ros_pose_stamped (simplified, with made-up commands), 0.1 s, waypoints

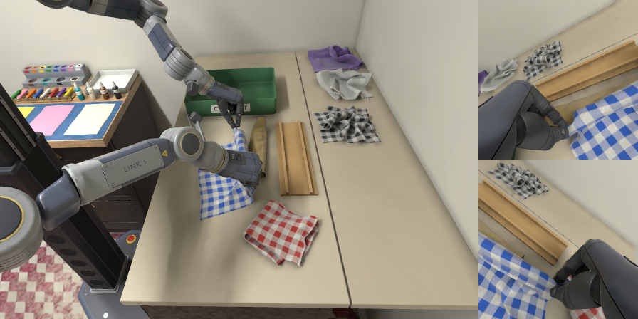R 566 -99 80, 5 18 -98, 98 20 9, 0, tips 11 41 124, 17 50 125, 6 45 62, -11 43 56, -22 42 51. L 527 123 92, 13 -13 -98, -98 -18 -11, 0, tips 14 -39 125, 17 -52 126, 7 -45 63, -10 -43 56, -22 -42 51. Base. Camera 602 -599 641, -8 71 -70, 100 4 -7
right_pose: {position: {x: 0.5664, y: -0.0992, z: 0.0804}, orientation: {x: -0.628, y: -0.772, z: -0.085, w: 0.035}}
right_gripper: {position: 0.0000}
right_thumb: {thumb_x: 0.0112, thumb_y: 0.0407, thumb_z: 0.1245}
right_index: {index_x: 0.0171, index_y: 0.0503, index_z: 0.1253}
right_middle: {middle_x: 0.0060, middle_y: 0.0452, middle_z: 0.0623}
right_ring: {ring_x: -0.0106, ring_y: 0.0433, ring_z: 0.0556}
right_little: {little_x: -0.0219, little_y: 0.0416, little_z: 0.0509}
left_pose: {position: {x: 0.5266, y: 0.1235, z: 0.0921}, orientation: {x: 0.763, y: -0.640, z: 0.093, w: 0.008}}
left_gripper: {position: 0.0000}
left_thumb: {thumb_x: 0.0141, thumb_y: -0.0390, thumb_z: 0.1252}
left_index: {index_x: 0.0166, index_y: -0.0515, index_z: 0.1257}
left_middle: {middle_x: 0.0066, middle_y: -0.0451, middle_z: 0.0625}
left_ring: {ring_x: -0.0100, ring_y: -0.0432, ring_z: 0.0558}
left_little: {little_x: -0.0217, little_y: -0.0419, little_z: 0.0510}
base: {forward: 0.0000, left: 0.0000, turn_left: 0.000}

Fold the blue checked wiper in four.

right_pose: {position: {x: 0.5530, y: -0.1020, z: 0.0781}, orientation: {x: -0.626, y: -0.775, z: -0.057, w: 0.059}}
right_gripper: {position: 0.0006}
right_thumb: {thumb_x: 0.0206, thumb_y: 0.0797, thumb_z: 0.1016}
right_index: {index_x: 0.0254, index_y: 0.0141, index_z: 0.1011}
right_middle: {middle_x: 0.0060, middle_y: 0.0444, middle_z: 0.0629}
right_ring: {ring_x: -0.0108, ring_y: 0.0437, ring_z: 0.0553}
right_little: {little_x: -0.0212, little_y: 0.0407, little_z: 0.0517}
left_pose: {position: {x: 0.5100, y: 0.1191, z: 0.0880}, orientation: {x: 0.762, y: -0.643, z: 0.067, w: 0.041}}
left_gripper: {position: 0.0001}
left_thumb: {thumb_x: 0.0202, thumb_y: -0.0805, thumb_z: 0.1020}
left_index: {index_x: 0.0255, index_y: -0.0130, index_z: 0.1007}
left_middle: {middle_x: 0.0067, middle_y: -0.0443, middle_z: 0.0631}
left_ring: {ring_x: -0.0104, ring_y: -0.0428, ring_z: 0.0557}
left_little: {little_x: -0.0211, little_y: -0.0411, little_z: 0.0518}
base: {forward: 0.0000, left: 0.0001, turn_left: 0.000}
